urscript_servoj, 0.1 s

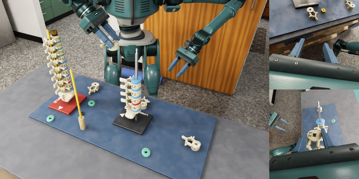R joints 116 46 -106 100 -58 47 -20, 520 -78 357, 29 65 -70, 92 -40 1, 40. L joints 92 83 -125 131 -98 21 -19, 356 199 113, 35 -62 -70, -87 -50 0, 55. Torso joints 383. Base. Camera 1246 -26 701, -79 3 -61, 3 100 0
servoj([2.0268, 0.7971, -1.8447, 1.7426, -1.0049, 0.8143, -0.3573]) # right
rq_move(161) # right
servoj([1.6016, 1.4428, -2.1753, 2.2851, -1.7086, 0.3597, -0.3299]) # left
rq_move(127) # left
set_torso([0.383])
set_base([0.000, 0.000, 0.0000])

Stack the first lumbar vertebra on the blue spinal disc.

servoj([1.9402, 0.6574, -1.7131, 1.4206, -0.8388, 1.0355, -0.6674]) # right
rq_move(181) # right
servoj([1.6013, 1.4434, -2.1754, 2.2849, -1.7059, 0.3592, -0.3331]) # left
set_base([0.000, 0.000, 0.0002])
